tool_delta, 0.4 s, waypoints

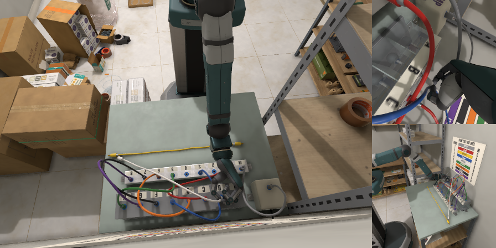R 86 688 58, -50 29 -82, 85 0 -52, 0, tips 17 37 106, 19 54 109, 7 45 63. Base. Camera 827, -3 90 44, 100 3 0

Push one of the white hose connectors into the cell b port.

R505500493499501499501t502513493i502486491m500500500 B500500500
